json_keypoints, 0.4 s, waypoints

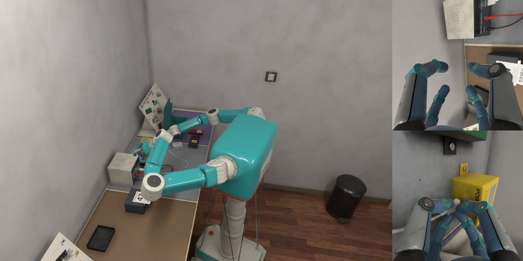R 701 -91 37, 71 26 -65, 68 -50 54, 7, tips 0 -16 122, 6 0 118, 0 4 117, -17 0 122. L 482 302 323, 68 14 -72, -35 -81 -48, 43, tips 0 29 123, 28 0 123, 0 -28 123, -28 0 123. Base. Camera -324 1164 1319, 38 -71 -59, -87 -49 2
{"right": {"points": [616.0, -122.5, 115.6, 692.3, -84.5, 30.1, 710.5, -98.0, 44.6], "thumb": [0.0, -16.2, 121.7], "index": [5.9, 0.0, 118.1], "middle": [0.0, 4.1, 117.4], "ring": [-17.2, 0.0, 122.4]}, "left": {"points": [400.4, 285.9, 409.0, 471.0, 276.8, 307.4, 493.0, 327.7, 337.8], "thumb": [0.0, 28.5, 123.0], "index": [28.4, 0.0, 123.2], "middle": [0.0, -28.1, 123.1], "ring": [-28.4, 0.0, 122.7]}, "base": [0.0, 0.0, 0.000]}

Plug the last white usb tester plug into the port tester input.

{"right": {"points": [624.2, -119.9, 115.7, 703.4, -83.4, 32.6, 716.9, -93.4, 43.5], "thumb": [0.0, 3.8, 109.7], "index": [-11.9, 0.0, 104.5], "middle": [0.0, -12.5, 104.7], "ring": [12.3, 0.0, 102.9]}, "left": {"points": [401.5, 286.2, 408.6, 472.1, 277.1, 306.9, 494.0, 327.9, 337.2], "thumb": [0.0, 29.0, 123.2], "index": [28.4, 0.0, 122.6], "middle": [0.0, -27.4, 122.8], "ring": [-29.1, 0.0, 122.8]}}
